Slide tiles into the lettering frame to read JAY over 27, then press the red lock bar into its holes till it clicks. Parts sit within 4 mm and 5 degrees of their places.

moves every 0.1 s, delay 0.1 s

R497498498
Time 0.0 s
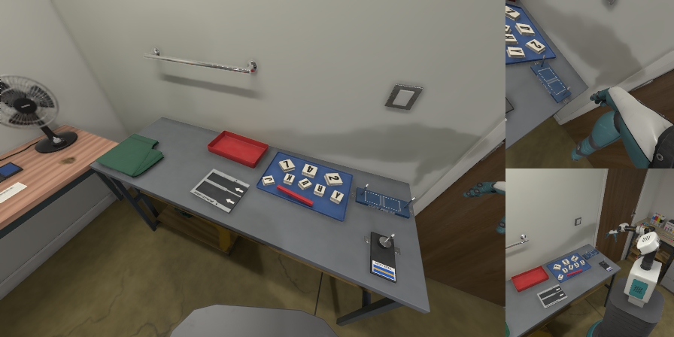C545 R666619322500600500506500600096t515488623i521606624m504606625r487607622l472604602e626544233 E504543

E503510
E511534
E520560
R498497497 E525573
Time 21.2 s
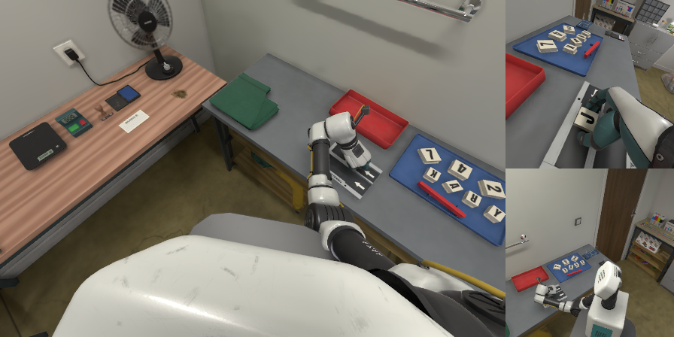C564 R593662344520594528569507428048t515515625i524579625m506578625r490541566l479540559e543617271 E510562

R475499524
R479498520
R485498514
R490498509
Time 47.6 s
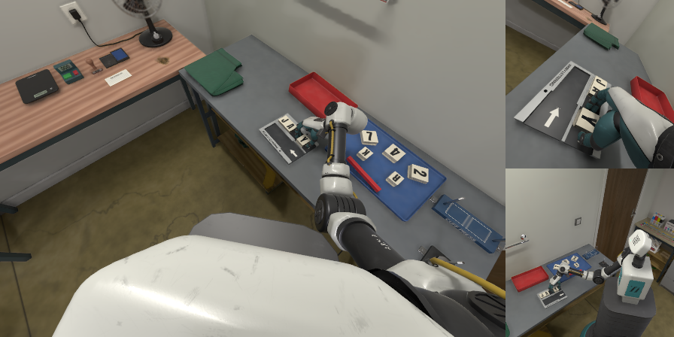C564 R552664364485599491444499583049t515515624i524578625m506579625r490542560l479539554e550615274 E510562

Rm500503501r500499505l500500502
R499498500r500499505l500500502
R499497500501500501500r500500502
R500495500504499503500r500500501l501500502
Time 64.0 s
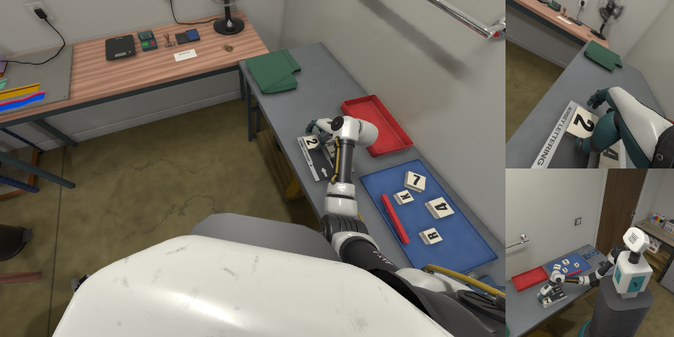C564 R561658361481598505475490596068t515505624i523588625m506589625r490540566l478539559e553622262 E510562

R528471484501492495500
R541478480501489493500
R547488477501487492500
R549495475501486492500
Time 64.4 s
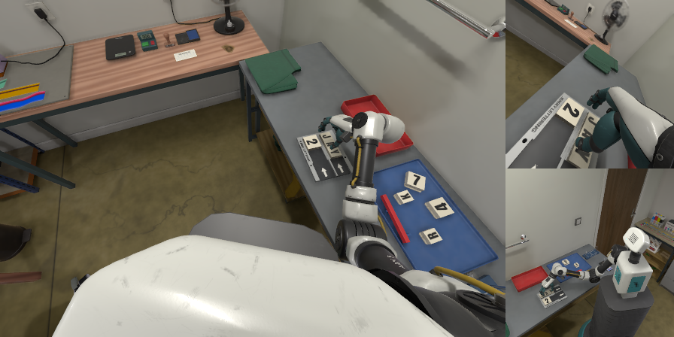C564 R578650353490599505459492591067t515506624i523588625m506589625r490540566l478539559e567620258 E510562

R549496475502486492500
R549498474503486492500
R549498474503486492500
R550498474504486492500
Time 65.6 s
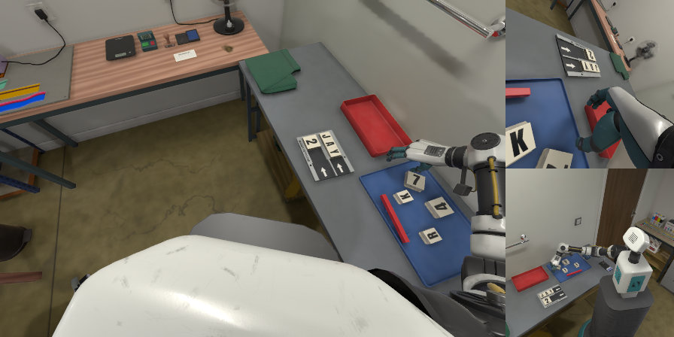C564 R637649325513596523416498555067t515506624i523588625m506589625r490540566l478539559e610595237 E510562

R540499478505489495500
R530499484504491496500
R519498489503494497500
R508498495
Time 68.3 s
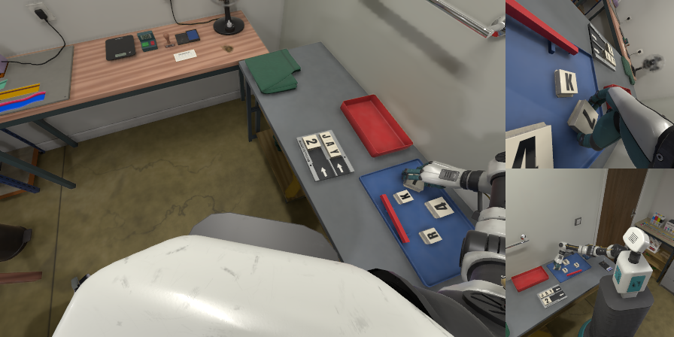C564 R652664317515594531410499544054t516514624i524583625m506583625r490540563l479539556e609594247 E510562

R488467504500501499500t500521497i499488499m499488498r500500497l500500498
R476465507t500514498i500492499m499491498r500500497l500500498
R462471511500503500500t500510499i500495500m500494499l500501498
R453480514500504500500t500508499i500496500m500495499r500501497l500501498
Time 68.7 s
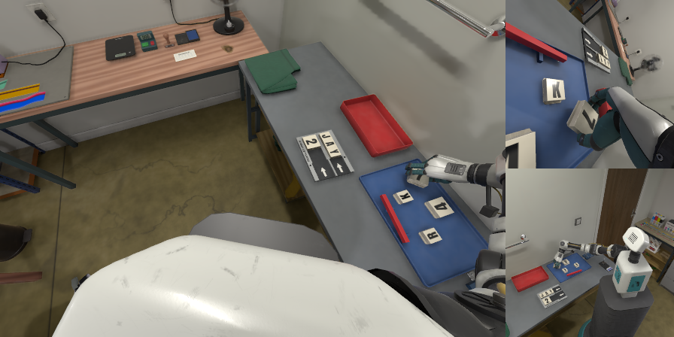C564 R646653320516594530411501545055t515512625i524583625m506583625r490540560l479539554e612593235 E510562

R446490517500504501500t500507499i500497500m500496499r500501498
R446494519501504501500t500509499i500496500m500495499r500501499l500501499
R446497519501504500500t500514499i499494500m500492499r500502499
R446498518500504500500t501518498i499492499m500491498l500501499
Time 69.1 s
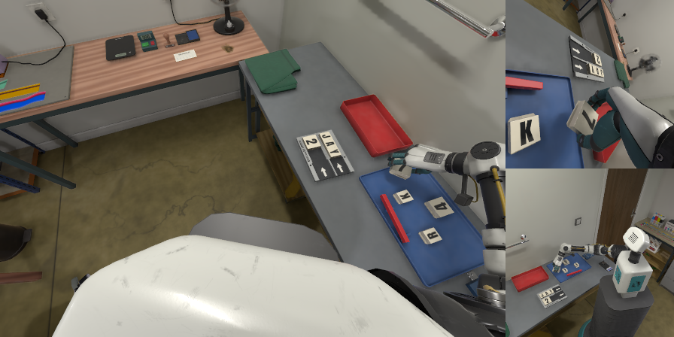C563 R626649326517594529414500551056t515512624i524583626m506583625r490541558l479541552e608599230 E510562

R447499518500504500500
R447499518500504501500t501517498r499501499
R450498517501504500500t501516498i500493500m499492499
R456498515500503500500
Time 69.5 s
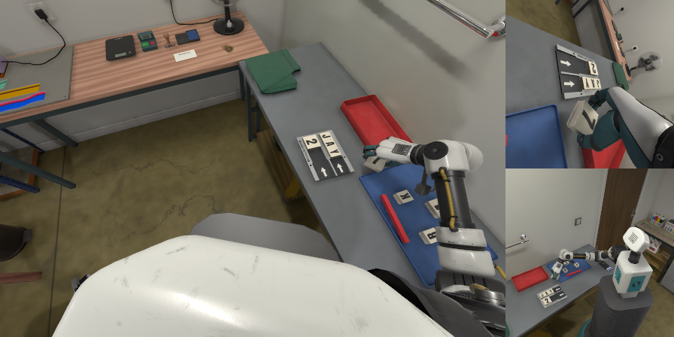C564 R603649334519594528417500556055t515512624i524582625m506582625r490543556l478541551e595611234 E510562

R466498511500503500500t500514499i500494500m500493499
R477498508
R488498503
R495498501
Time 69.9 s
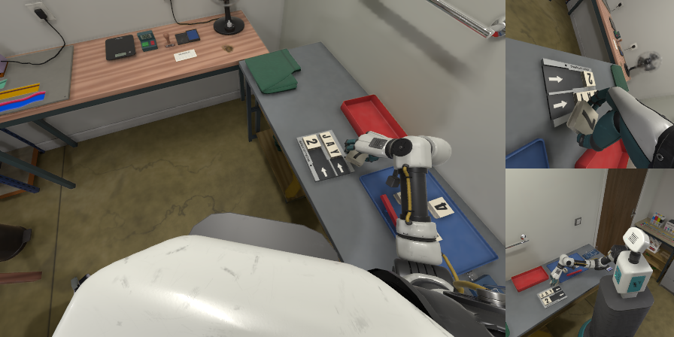C564 R594649338520594528419500558055t515512625i524583626m507583625r490543556l478541551e586618238 E510562

hold
Rt501515498m499492499
hold
B500501499
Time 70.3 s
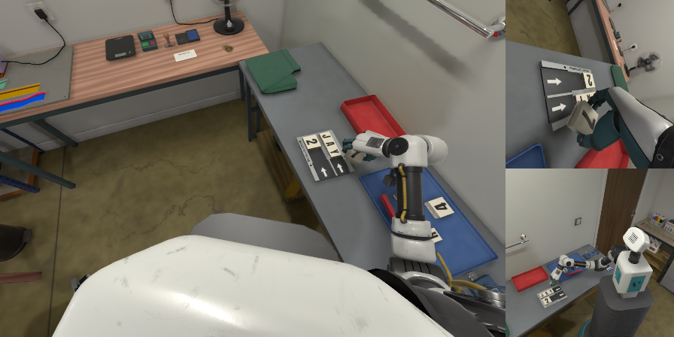C564 R593649338519594528419500558055t515512624i524583626m506583625r490543556l478541551e585618238 E510562

B502507494
B505515485
B509524476
Rt501514499 B512533468
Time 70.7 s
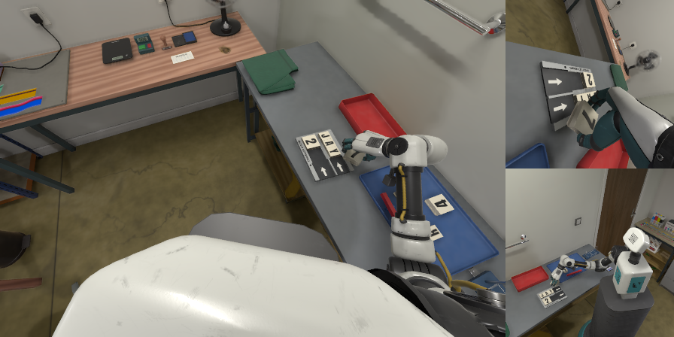C563 R592649338519594528419499558055t515512624i524583626m506583625r490543556l478541551e585618239 E510562

B514541461
B517547454
B520552448
B521556444
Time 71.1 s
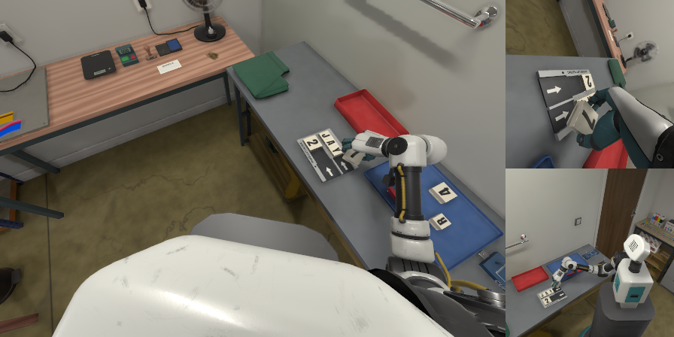C563 R593649338520594528419500558055t515512625i524583626m506583625r490543556l478541551e587618239 E510562

B523560441
B524563438
B525564436
B525564436
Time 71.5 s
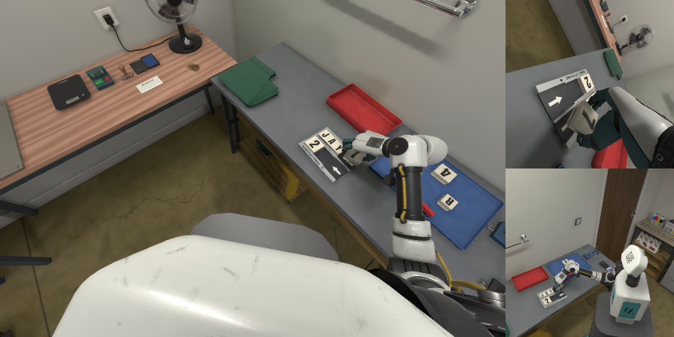C563 R593649338519594528419500558055t516512625i524583626m506582625r490543556l478541551e589618239 E510562

B525564437
B523560441
B522558443
B520552448
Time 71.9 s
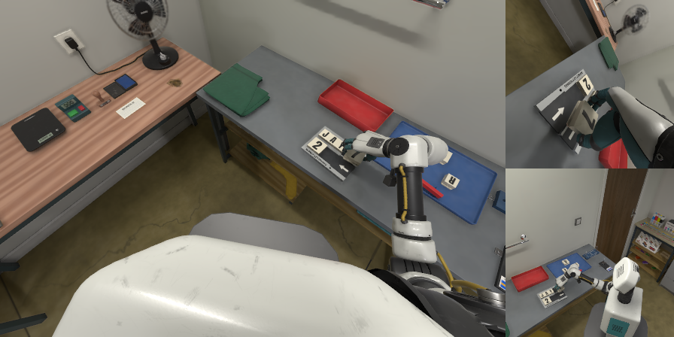C564 R594649338520594528419500558055t516512625i524583626m506582625r490543556l478541551e589618238 E510562

B517547453
B514540460
B512533467
B509525475
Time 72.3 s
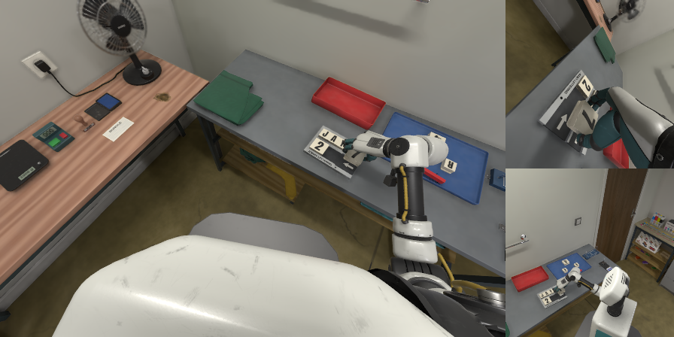C564 R594649338520594528419500558055t516512625i524583626m506582625r490543556l478541551e587617237 E510562

B505516485
B502508493
hold
hold
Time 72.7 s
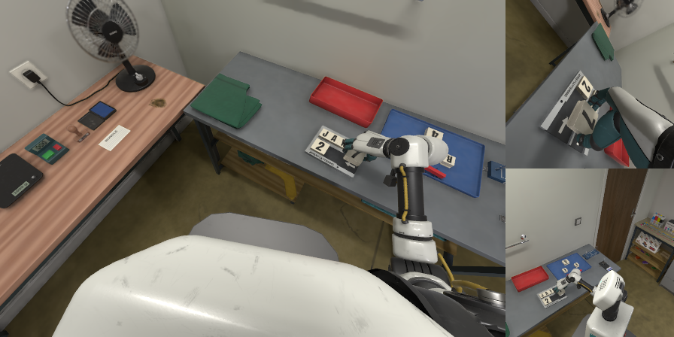C564 R594649338520594528419500558055t516512625i524583626m506582625r490543556l478541551e586617237 E510562

hold
hold
hold
R498498500
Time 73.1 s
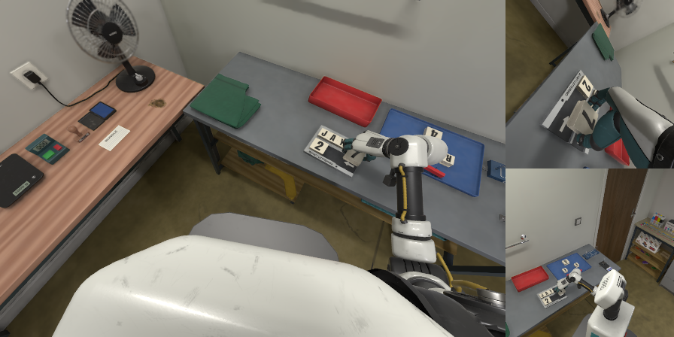C564 R593649338519594528419500558055t516512625i524583626m506582625r490543556l478541551e585618238 E510562

hold
hold
hold
hold
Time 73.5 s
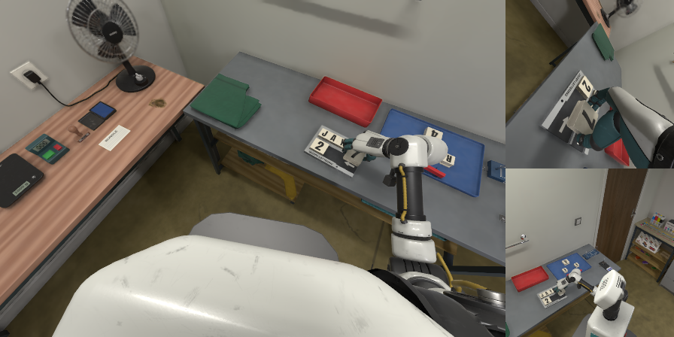C564 R593649338519594528419500558055t516512625i524583626m506582625r490543556l478541551e585618238 E510562

R498509500503500498500t500515498i499493499m500493499
R498520500506500496500
R498526499506500496500
R498521499505500497500
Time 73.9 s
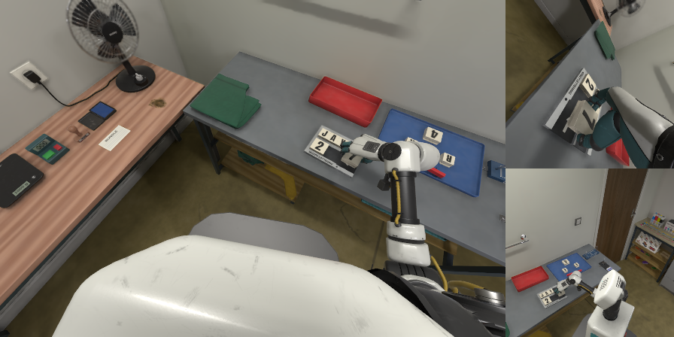C564 R593656338523592533419499558055t515512625i524583625m506583626r490543556l478541551e582620235 E510562

R499515499t500513498i499494500
R499509499
R498505500
R498504499t500512499i500494500
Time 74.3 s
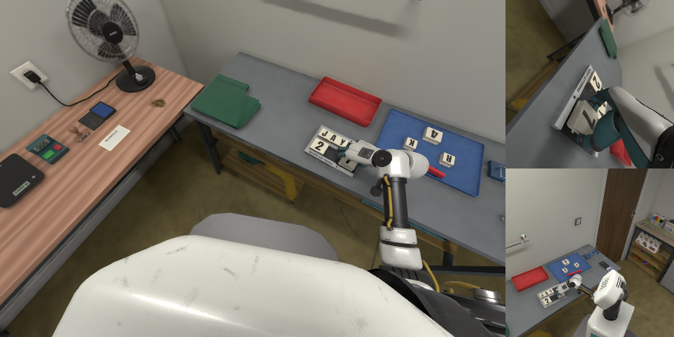C564 R593661338524591535419499558055t515512624i523583625m506583626r490543556l478541551e580621234 E510562

R497501498
R497500497499500500500
R498501499495500503500
R500502501492500506500t500514499
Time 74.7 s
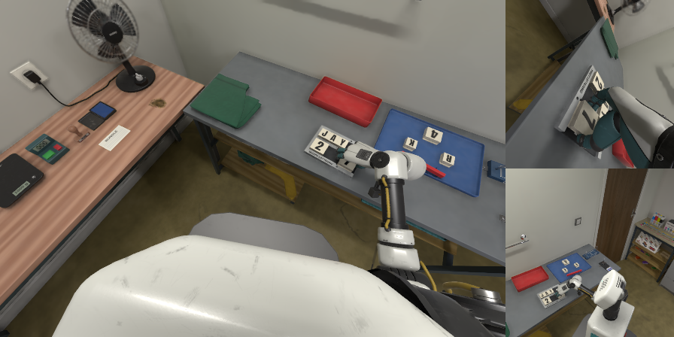C563 R593663338522592531419499558055t514512624i523582626m506582626r490543556l478541551e579621235 E510562

R501501501493500505500
R500500500
hold
hold
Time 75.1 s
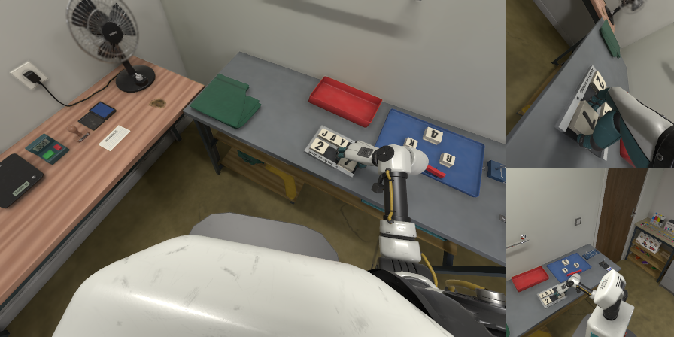C564 R593663337518594527419499558055t514512624i523583626m506583626r490543556l478541551e580620238 E510562

Rt501507500i500497500m500496500
Rt501500500i501500500m500499500
Rt500498500i500502500m500502500
Rt500496500i500504500m500504500
Rt500494500i500506500m500506500r500499502l500499501
Ri500507500m500504500r500498504l501497503
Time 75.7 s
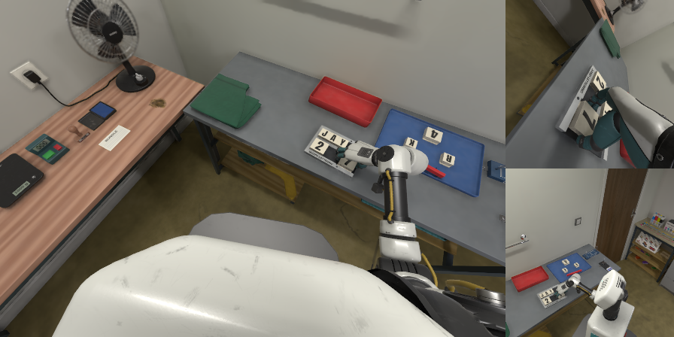C564 R593663337518594527419499558064t514507625i523586626m506587626r490542557l478541551e580620238 E510562

Rt501498500i500506500r500499503l501498505
Rr501497504l500499503
Ri501501500r500499505l500500502
R499497500l500500502
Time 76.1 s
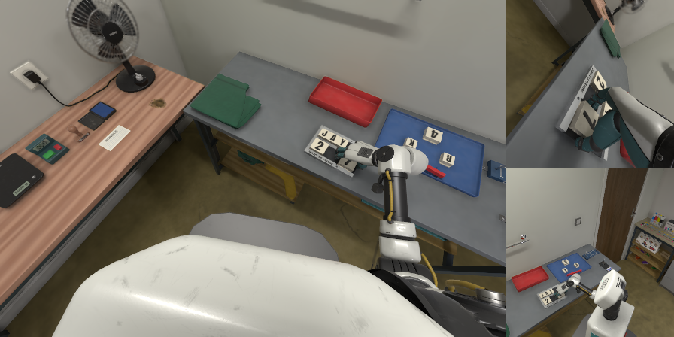C564 R593663337519594527419499558070t515505625i523592626m506589626r490539562l478539556e580620238 E510562

R498496501502500501500r500501503
R497494502505499504500i500498500l501500502
R495493503507499507500i500497500r500500501
R492492504509499511500r500500501l501500502
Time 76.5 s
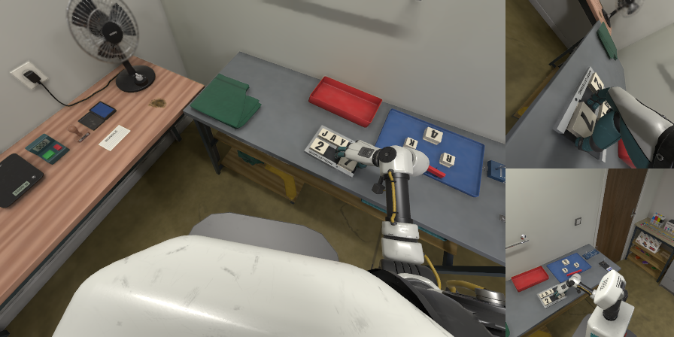C564 R592662338514594532418492557069t515505625i524590626m506589626r490540565l479539558e582620236 E510562

R487493507508500511500i500498500
R482495511506500509500l500500501
R478496515504500505500
R476497517
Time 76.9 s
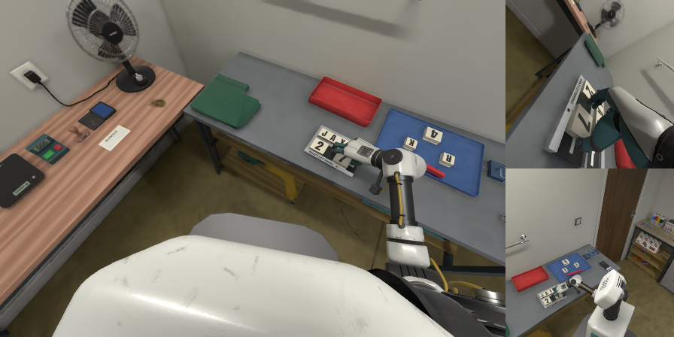C564 R584660344502591541420477556068t515505625i524588626m506589626r490540566l479539559e581620236 E510562

R478499514
R484499510
R492499505
hold
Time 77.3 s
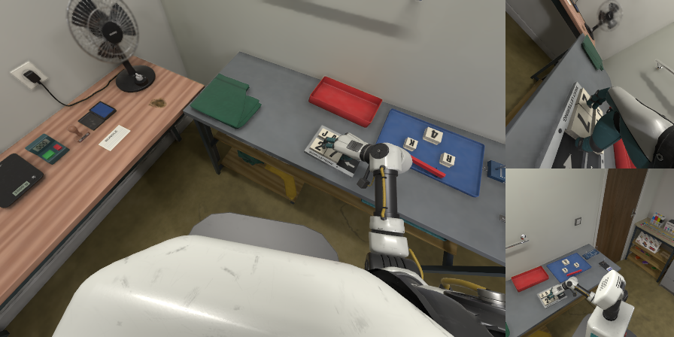C564 R579660347502591541420477556068t515505625i524588626m506589626r490540566l479539559e575622241 E510562

hold
hold
R498498500
R499496499t500505500i500495500m500494500
R500487498t500507500i500489500m500488500
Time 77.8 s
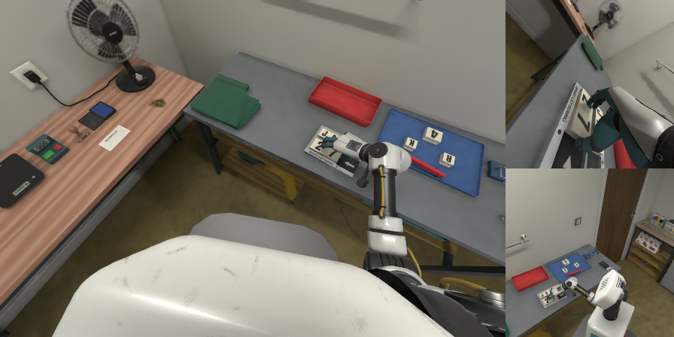C564 R579660347502591541420477556067t515505625i524587626m506587626r490540566l479539559e575622241 E510562

R504478497500501500500t500499500i500489500m500488500
R512473497498506501500i500488500m500487500
R521475496497512501500i500488500m500488500
R528482496496517501500t500512499i499497499m500497498r500500499
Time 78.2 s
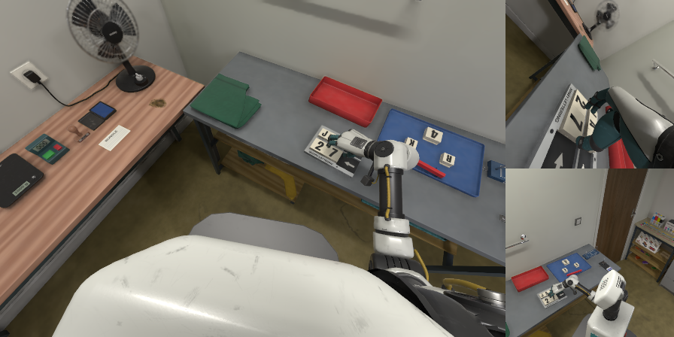C564 R584651346504592539425477562051t515505625i524571626m506571626r490540566l479539559e580620239 E510562

R530490496495519501500t500504500i500495500m500496500r499500500
R531496496495520501500t500512500i500497500m500498500
R532498496496520501500t500513500
R532498496496520501500t500513500
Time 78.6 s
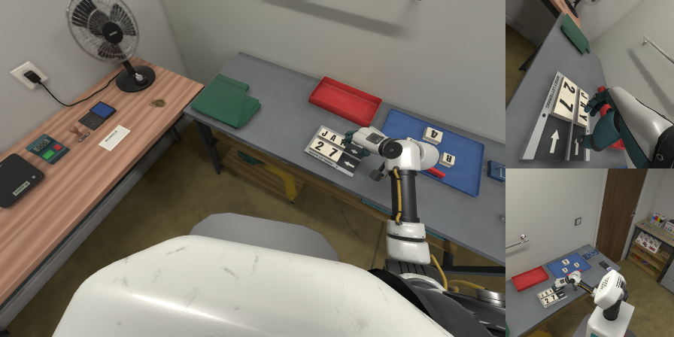C564 R595649345511594531442480579037t515515625i524567625m506567626r490540566l479539559e585618236 E510562

R532498496495520502500t500507499i499496499m500496499r501500500
R532498496495519502500t502520494i498488497m500489496r501501498l500501498
R532498496496519502500t500505499i500498499m500498499r501500500l501500500
R533498496496520503500t501513497i500496499m500496498r500500498l500500499
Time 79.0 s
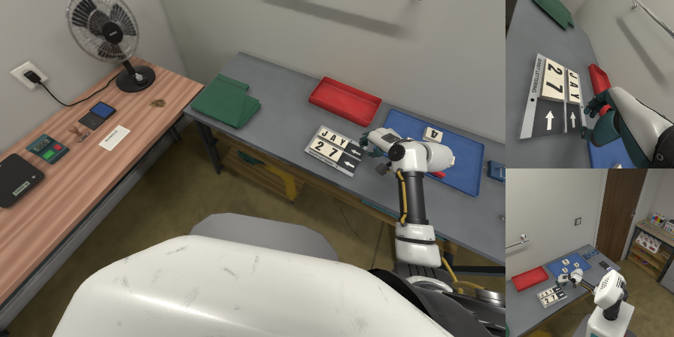C564 R608649343515596522466485593010t516534622i522559624m506560623r490541565l479539558e588616235 E510562

R533498496497520503500t499492503i501507502m500507502r500500501l500500501
R533498496497519503500l500500501
R533498496497519503500m500505502
R532498496497519504500
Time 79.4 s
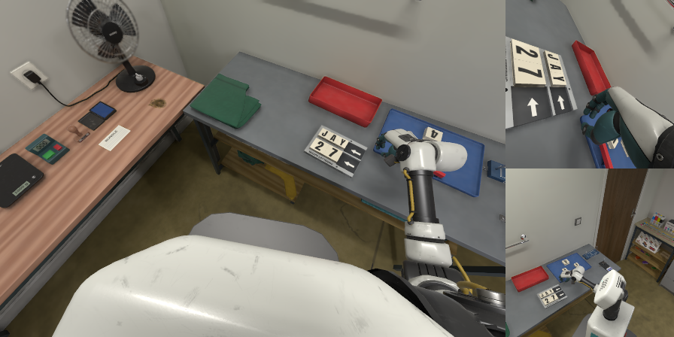C564 R624649341514598512496488599022t515528624i523565625m506566625r491540566l479539559e592614237 E510562

R532498496497519504500
R533498496497519504500
R533498495497519504500
R533498495498519504500
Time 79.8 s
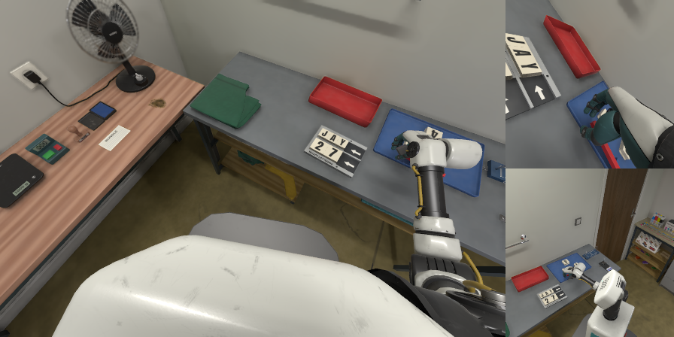C564 R635649339511599505519492598023t515527624i523566625m506566625r491540566l479539560e595611240 E510562

R533498495499519504500
R533498496499519504500
R532497496499519504500
R530498495499518504500
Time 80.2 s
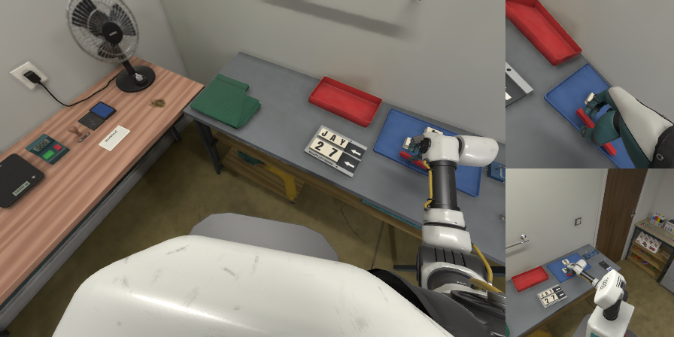C564 R649649337505600501545497589023t515527624i523566625m506566625r491540566l479539560e597607246 E510562

R526498495499515504500
R520498496500511502500
R513497498500508501500
hold
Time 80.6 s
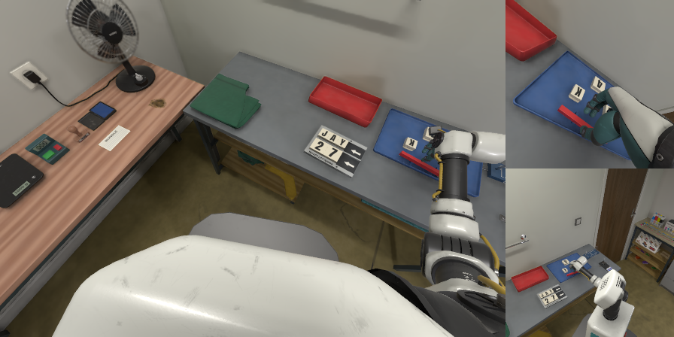C564 R659649336500600500562500578023t515527624i523566625m506566625r491540566l479539560e598605250 E510562

R500498499
hold
R499498499
hold
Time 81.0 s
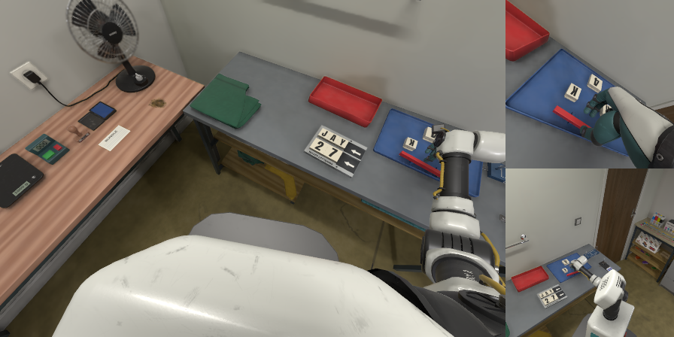C564 R659649336500600500563500578023t515527624i523566625m506566625r491540566l479539560e598605250 E510562

R501503499
R503512498500501500500
R504518498
R504520499500501500500
R502518499
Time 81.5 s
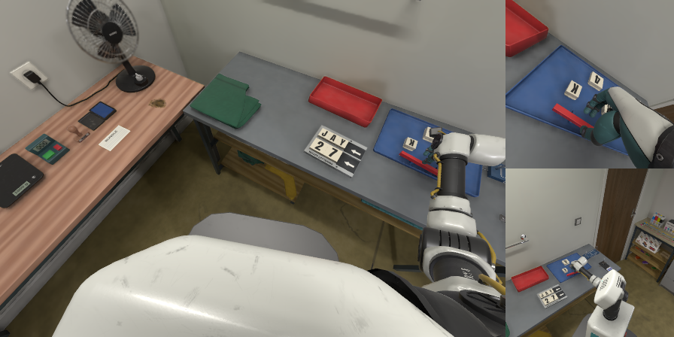C564 R661656335500600500564500577023t515527624i523566625m506566625r491540566l479539560e597605253 E510562

R499515499
R499509499
R499503499
hold
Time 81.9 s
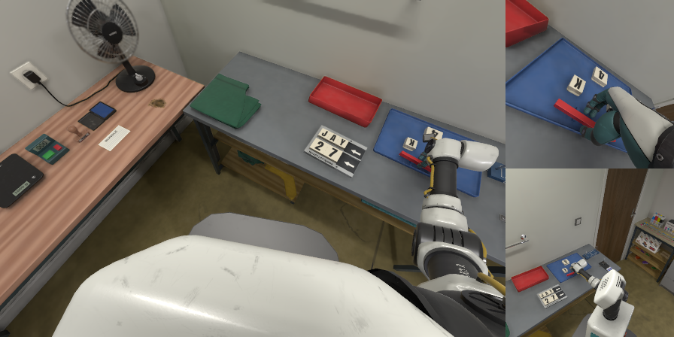C564 R662661335500600500564501577023t515527624i523566625m506566625r491540566l479539560e596605254 E510562

hold
hold
hold
R499497499
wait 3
Rt500506500i500495500m500495500
R499498499
Rt500506500i500494500m500495500
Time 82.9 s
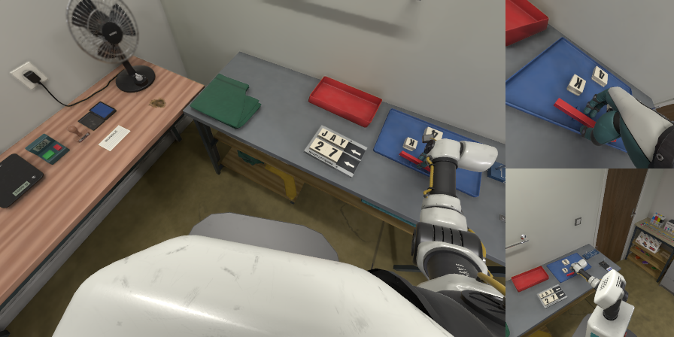C564 R662661335500600500564500577018t515530625i524563626m506564625r491540566l479539560e596605254 E510562

Rt500505500i500495500m500495500
Rt500504499i500497499m500498499
Rt501511496i499495498m500496498r500500497l500500498
Rt502518493i499492497m500493496l501500497
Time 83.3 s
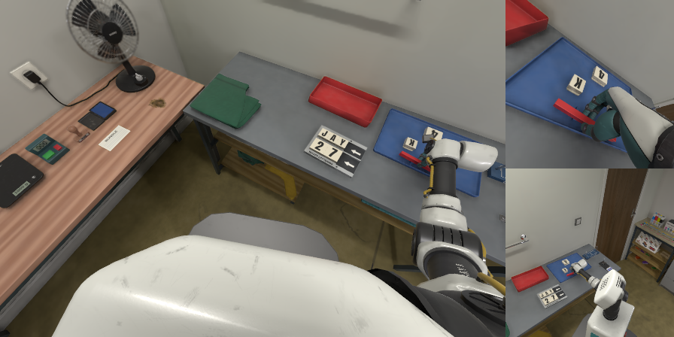C564 R662661335500600500564500577011t515533625i524559626m506560625r491540566l479539560e596605254 E510562

hold
Rt502517494i498490496m499491496r499500497l501501497
hold
Rr500500497l500500498
